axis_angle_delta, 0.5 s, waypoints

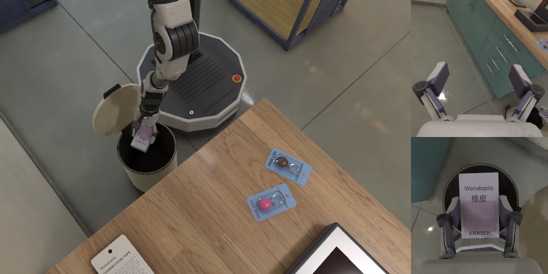R 227 -447 488, 16 -43 -89, -89 -45 6, 59. L 580 316 1059, 78 -53 -32, -46 -84 28, 96. Camera 710 -659 1593, -27 32 -91, 67 74 6

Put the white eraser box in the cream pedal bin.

right position: -1.4 0.3 -3.9; rotation: 0.57 -0.73 -0.37 3.8; gripper: 5.6
left position: 0.0 0.0 0.0; rotation: 0.36 -0.93 0.07 0.1
